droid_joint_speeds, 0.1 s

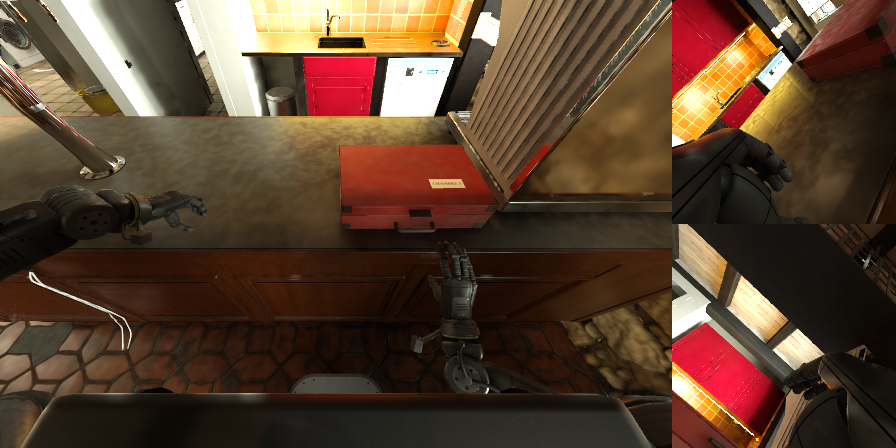R joints -24 59 -41 133 -100 -69 118, 352 -219 120, 96 0 -28, 28 0 96, 81, tips 12 -10 103, 17 89 104, 4 89 105, -11 90 102, -24 88 86. L joints 62 91 -75 119 77 -32 9, 458 342 137, 17 -7 -98, -90 41 -18, 32, tips 13 -17 105, 17 -62 105, 3 -62 105, -10 -62 102, -23 -64 92. Torso joints 854. Base. Head 0 52. Camera 113 1 558, 62 0 -78, 0 -100 0

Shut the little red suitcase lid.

[-0.12, 0.06, -0.03, 0.08, -0.12, -0.12, 0.01, 0.00, 0.000, 0.000, 0.000, 0.000, 0.000, 0.000, 0.000, 0.000, 0.000, 0.000, 0.000, 0.000, 0.000, 0.000, 0.000, -0.01, 0.17, -0.01, 0.18, -0.03, 0.07, 0.06, 0.60, 0.000, 0.000, 0.000, 0.000, 0.000, 0.000, 0.000, 0.000, 0.000, 0.000, 0.000, 0.000, 0.000, 0.000, 0.000, 0.000, 0.011, 0.000, 0.00, 0.00, 0.00]
